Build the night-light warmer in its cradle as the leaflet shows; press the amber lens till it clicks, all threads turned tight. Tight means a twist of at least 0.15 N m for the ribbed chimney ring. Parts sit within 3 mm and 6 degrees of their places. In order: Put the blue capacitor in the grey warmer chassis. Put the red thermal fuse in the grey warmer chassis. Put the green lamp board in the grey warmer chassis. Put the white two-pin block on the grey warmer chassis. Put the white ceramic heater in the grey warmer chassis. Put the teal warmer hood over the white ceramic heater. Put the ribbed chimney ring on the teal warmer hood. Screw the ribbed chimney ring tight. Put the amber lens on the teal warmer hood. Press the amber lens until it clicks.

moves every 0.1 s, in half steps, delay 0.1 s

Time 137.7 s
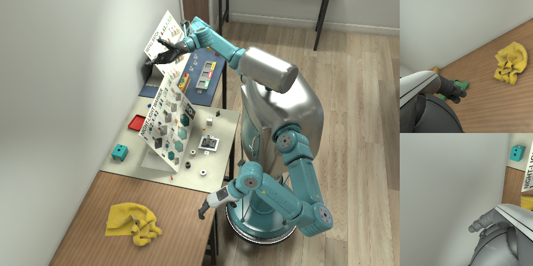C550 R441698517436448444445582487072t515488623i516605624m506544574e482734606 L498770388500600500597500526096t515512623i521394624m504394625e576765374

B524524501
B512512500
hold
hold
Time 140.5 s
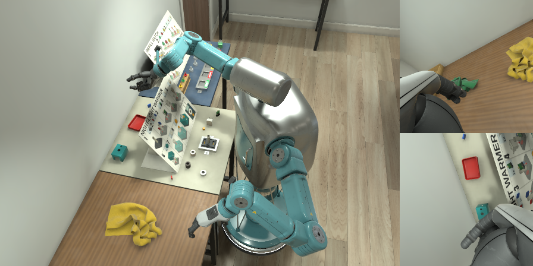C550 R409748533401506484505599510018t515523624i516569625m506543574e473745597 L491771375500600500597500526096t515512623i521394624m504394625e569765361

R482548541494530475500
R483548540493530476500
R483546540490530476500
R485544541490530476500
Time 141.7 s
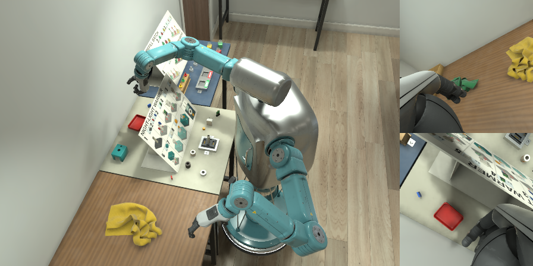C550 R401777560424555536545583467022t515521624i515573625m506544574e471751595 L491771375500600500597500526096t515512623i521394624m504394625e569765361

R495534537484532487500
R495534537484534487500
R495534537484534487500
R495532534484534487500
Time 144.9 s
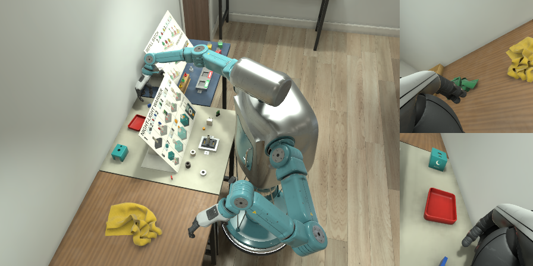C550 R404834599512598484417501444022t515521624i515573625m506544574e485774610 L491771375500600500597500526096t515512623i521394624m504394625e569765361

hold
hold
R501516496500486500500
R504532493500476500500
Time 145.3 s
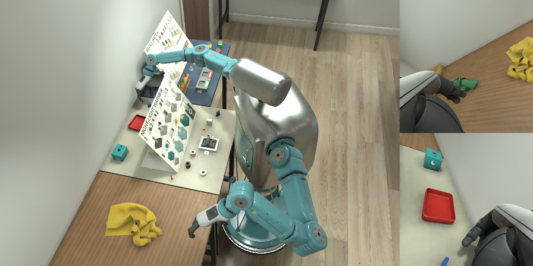C550 R404835599511598482416500446022t515521624i515573625m506544574e486775611 L491771375500600500597500526096t515512623i521394624m504394625e569765361

R506538491500482500500
R504534496
R504524496500498500500
R501518496
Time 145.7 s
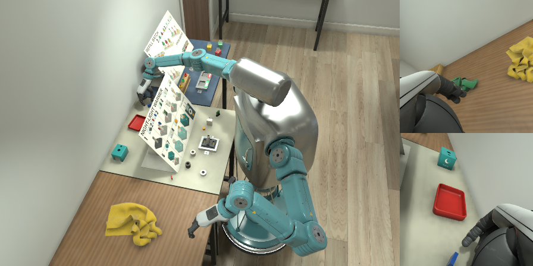C550 R405842598513598484422500437022t515521624i515573625m506544574e482779606 L490771375500600500597500526096t515512623i521394624m504394625e569765361

R501514499
R501508499
hold
R500502500
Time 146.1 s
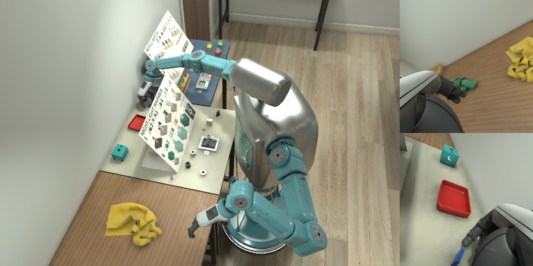C550 R406845597513598484423500436022t515521624i515573625m506544574e482780606 L490771375500600500597500526096t515512623i521394624m504394625e569765361

hold
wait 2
Rt500505500i500496500
hold
hold
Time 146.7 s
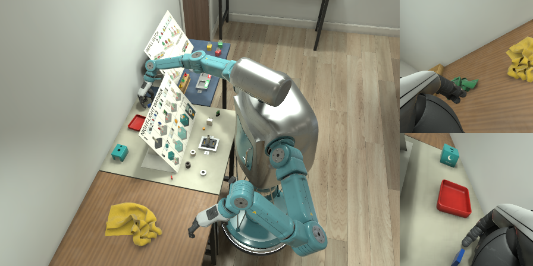C550 R406845597513598484423500437022t515521624i515572625m506544574e482780606 L491771375500600500597500526096t515512623i521394624m504394625e569765361

Rt500504500i500496500
hold
Rt500503500i500496500
Rt500503500i500496500
Rt500503500i500496500
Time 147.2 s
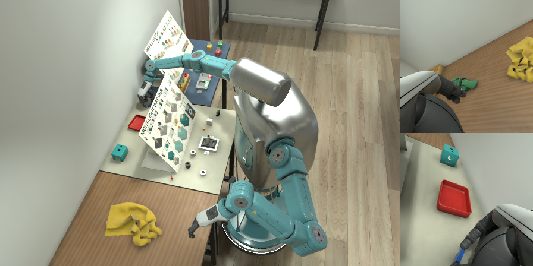C550 R406845597513598484423500437013t515527624i516567625m506544574e482780606 L491771375500600500597500526096t515512623i521394624m504394625e569765361

Rt500503500i500496500
Rt500503500i500496500
Rt500504500i500496500
Rt500502499i500498499m500500499
Rt501506498i501494498m500500497
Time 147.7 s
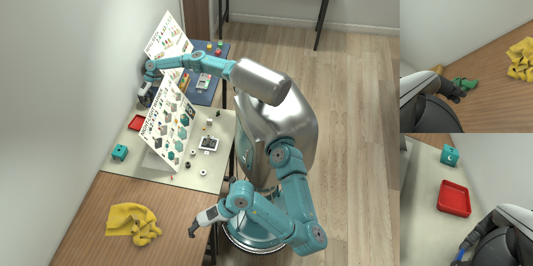C550 R406845597513598484423500437008t515530624i516563626m506544574e482780606 L491771375500600500597500526096t515512623i521394624m504394625e569765361

hold
Rt501507498i501493498m500500497
Rt500506499m500500497
Rm500500497
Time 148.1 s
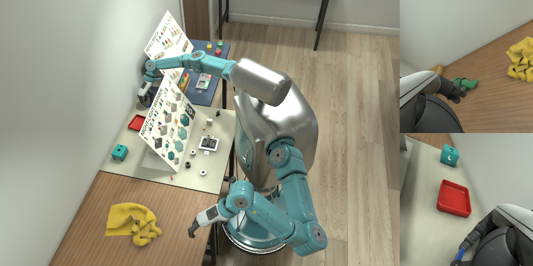C550 R406845597513598484423500437007t516531624i516562625m506544571e482780606 L491771375500600500597500526096t515512623i521394624m504394625e569765361

Rm500500497
Rm500500497
R500496500
R500482500m500500497
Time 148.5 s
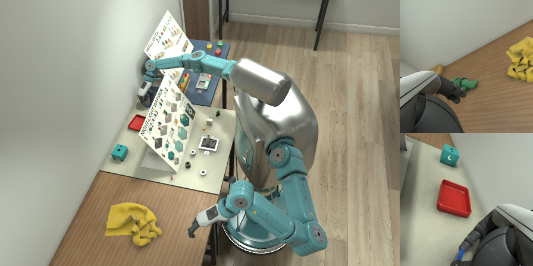C550 R406845597513598484423500437007t515531624i516562625m506544568e482780606 L491771375500600500597500526096t515512623i521394624m504394625e569765361

R503464500
R510442501499502499500
R520426503497502497500m500501498
R530414507496502496500
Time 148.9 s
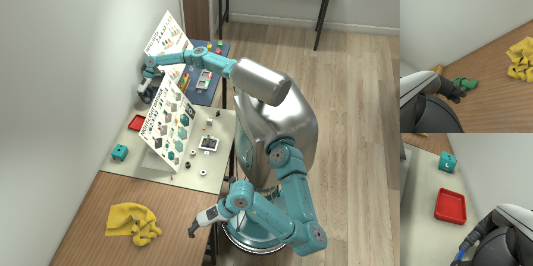C550 R407836598513598483422500437007t515531624i516562625m506544565e484777609 L490771375500600500597500526096t515512623i521394624m504394625e569765361

R535412510496502496500
R533426512497502497500
R528446511497502497500
R517470508
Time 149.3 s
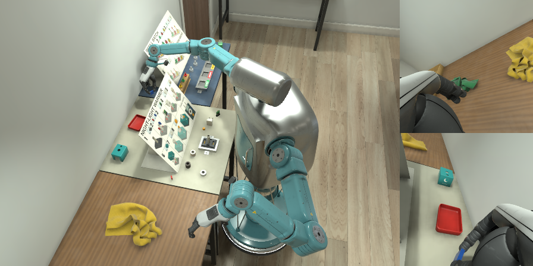C550 R413821599515597481421500438007t515531624i516562625m506545564e493769617 L491771375500600500597500526096t515512623i521394624m504394625e569765361

hold
hold
hold
B499502496
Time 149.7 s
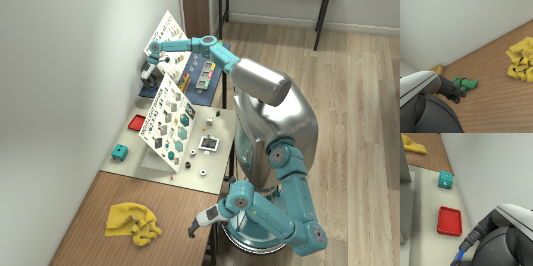C550 R415817600516597480421500439007t515531624i516562625m506545564e495767618 L491771375500600500597500526096t515512623i521394624m504394625e569765361

B496507484
B492514468
B488520453
B486526442
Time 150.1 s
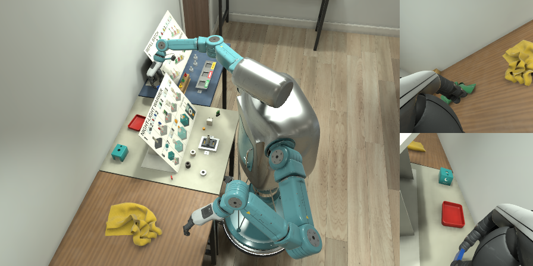C550 R426817607515597479417500444007t515531624i516562625m506545564e503767619 L486771377500600500598500520096t515512623i521394624m504394625e565765358

B484529435
B484530433
B485528436
B487525444
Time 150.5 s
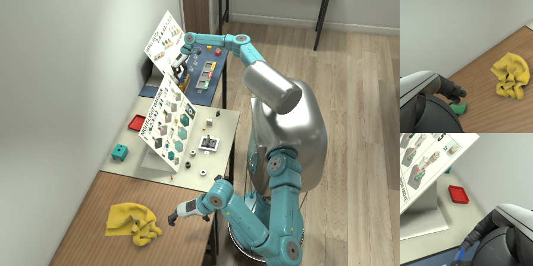C550 R455817619511597477409500459007t515531624i516562625m506545564e537767618 L474771382500600500600500502096t515512623i521394624m504394625e547765350

B489519456
B493512471
B497505486
B497503490
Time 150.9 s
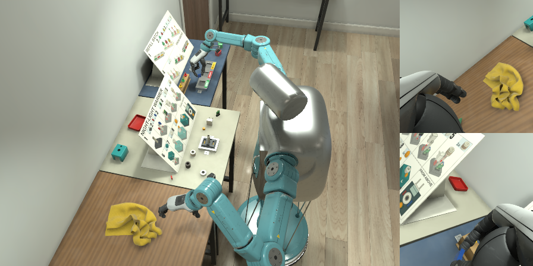C550 R481817626507597476404500473007t515531624i516562625m506545564e560767613 L466771389500600500599500488096t515512623i521394624m504394625e534765347

B492506480
B485511463
B479516448
B476520438
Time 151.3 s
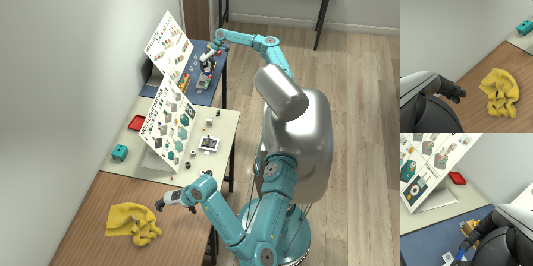C550 R492817629506597475402501478007t515531624i516562625m506545564e572767611 L463771393500600500598500482096t515512623i521394624m504394625e528765347

B474522433
B474521433
B476519438
Rt501507498i500495499 B479517447
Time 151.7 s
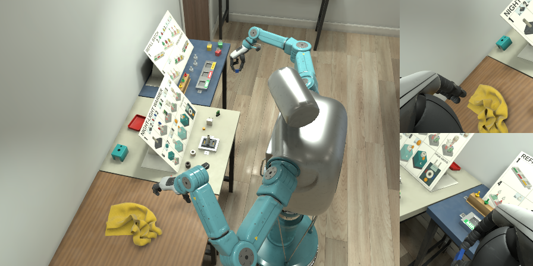C550 R539817632500597475400500501007t515531624i516562625m506545564e608767599 L459771408500600500592500461096t515512623i521394624m504394625e513765349

B484513459
B490508474
hold
Rt501505499i501493498
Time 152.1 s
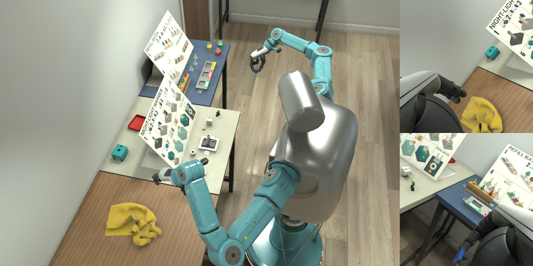C550 R562817629497597475401500512007t515532624i515563625m506545564e630767587 L457771416500600500587500451096t515512623i521394624m504394625e504765351

hold
hold
hold
hold
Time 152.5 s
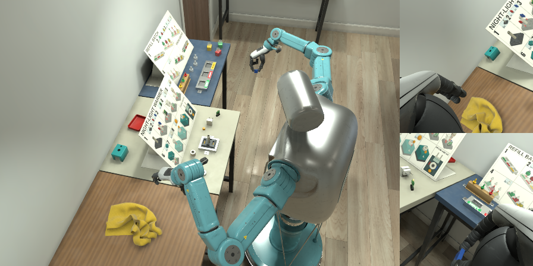C550 R561817630497597475401500511007t516531624i515562625m506545564e630767587 L457771416500600500587500451096t515512623i521394624m504394625e504765351

hold
R490504487
R480508472
R467514454
R454518438500502500500
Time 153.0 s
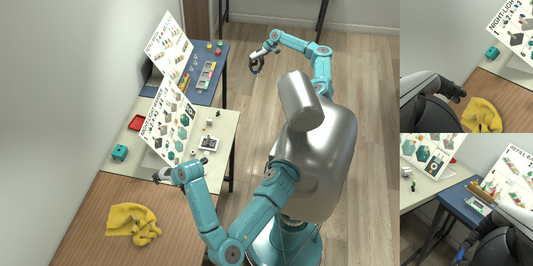C550 R559818627498597475401500511007t516531624i515562625m506545564e631767587 L457771416500600500587500451096t515512623i521394624m504394625e504765351

R444518423
R440516416499502499500
R440514410
R438512409499502501500
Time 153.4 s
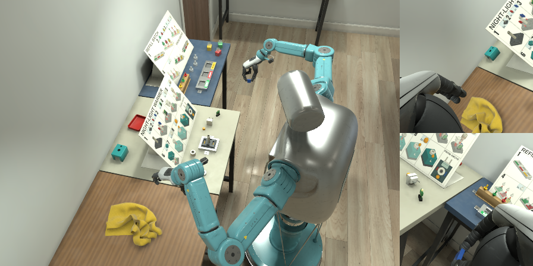C550 R549821615498597475401501512007t516531624i515562625m506545564e633767586 L457771416500600500587500451096t515512623i521394624m504394625e504765351

R440510410500504503500
R438508412500504500500
R438506412500504500500
R437506410e460516506
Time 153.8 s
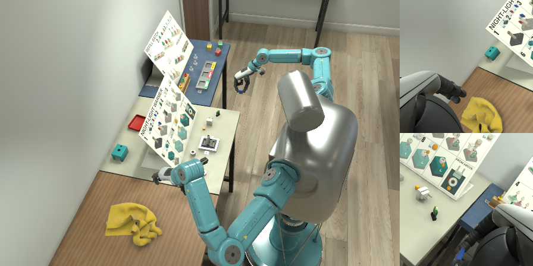C550 R535824593498597475401501515007t516531624i515562625m506545564e629770587 L457771416500600500587500451096t515512623i521394624m504394625e504765351

R440506407500504500500t500506498e452514506
R438504409501504501500
R440504410501504501500
R440506410501504499500
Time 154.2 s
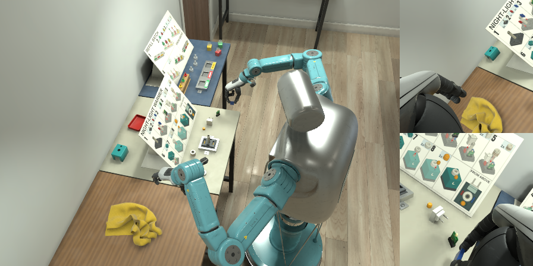C550 R522825574497597476401501517007t515531624i515562625m506545564e619773588 L457771416500600500587500451096t515512623i521394624m504394625e504765351

R441506409501504499500
R441506409501506501500
R440508410501506501500
R440510410503506500500e411526477
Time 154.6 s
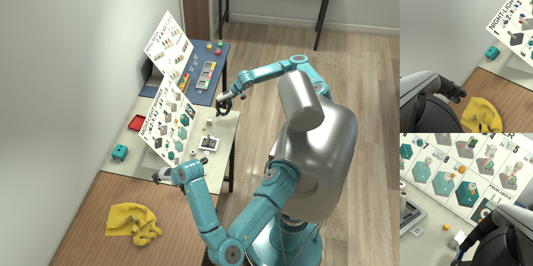C550 R511826558497597477402501519007t515531624i515562625m506545564e604780587 L457771416500600500587500451096t515512623i521394624m504394625e504765351

R443514413503506500500
R445518419504504501500
R460524435501504501500
R473528456501504501500
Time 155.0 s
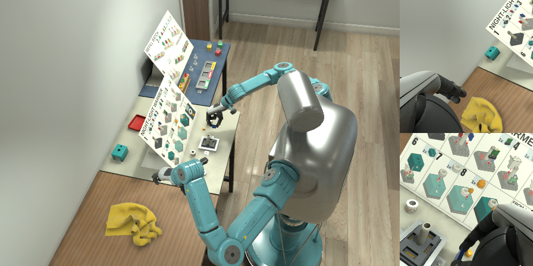C550 R497829538495598479403501524007t515531624i515562625m506545564e585786581 L457771416500600500587500451096t515512623i521394624m504394625e503765351

R486528478
R494524492
R500520500
R501514501
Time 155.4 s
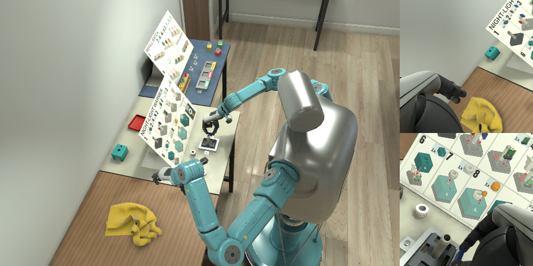C550 R493834531495598480403500526007t515531624i515562625m506545564e580790577 L457771416500600500587500451096t515512623i521394624m504394625e503765351

R500508500
hold
hold
hold
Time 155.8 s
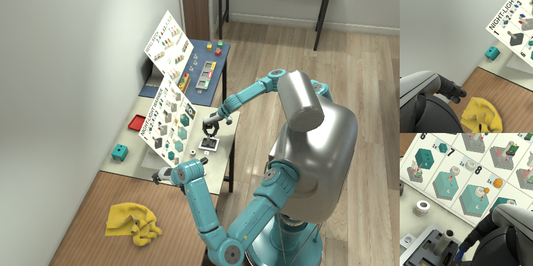C550 R493837531494598480403500526007t515531624i515562625m506545564e580791576 L457771416500600500587500451096t515512623i521394624m504394625e504765351

R500500500496500499500
R500502503486500497500
R500504506477500497500
R500504506475500497500
R500506503480498497500
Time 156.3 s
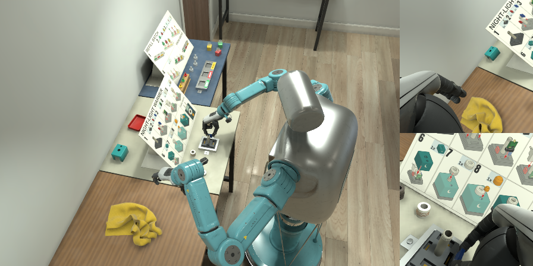C550 R493837532496596471403503525007t515531624i515562625m506545564e582792577 L457771416500600500587500451096t515512623i521394624m504394625e504765351

R500506503
R499504504497500500500
R500504506t499506499
R497502506
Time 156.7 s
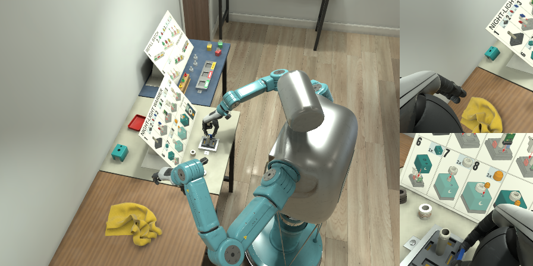C550 R493838532497593463403507524007t515531624i515562625m506545564e583792577 L457771416500600500587500451096t515512623i521394624m504394625e504765351

R496502504
R499502499506500503500
R504504493517500508500e500498500
R506504491518500510500
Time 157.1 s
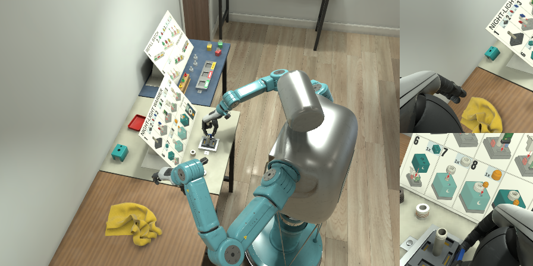C550 R492839533496593464403506525007t514531624i515562625m506545564e583792577 L457771416500600500587500451096t515512623i521394624m504394625e504765351

hold
hold
hold
hold
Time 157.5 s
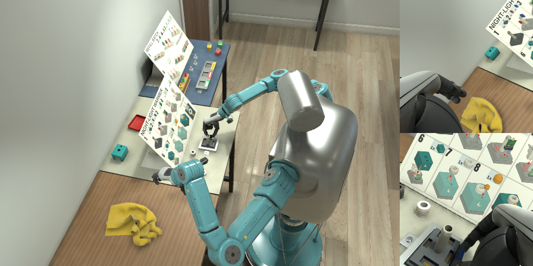C550 R493839532492596472403500525007t514531624i515562625m506545564e583792577 L457771416500600500587500451096t515512623i521394624m504394625e504765351

R500500497503502500500
R503502494513506504500
R503502491523508508500
R501502493518506507500
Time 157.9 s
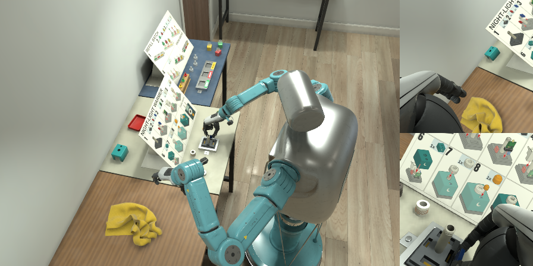C550 R493840532490597478404496527007t514531624i515562625m506545564e583793577 L457771416500600500587500451096t515512623i521394624m504394625e504765351

R500504497t502506498
R500504500
hold
hold
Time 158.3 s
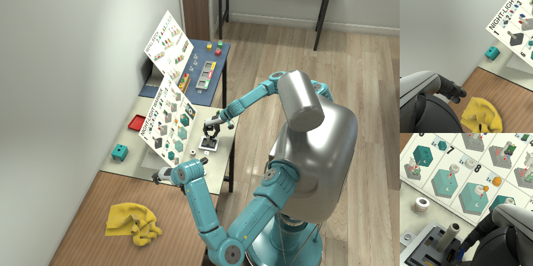C550 R493840531487598483404493529007t515531624i515562625m506545564e582794575 L457771416500600500587500451096t515512623i521394624m504394625e504765351

Rt501504499i501495499
Rt500501500i500498500
Rt500499500i500501500
Rt500499500i500501500
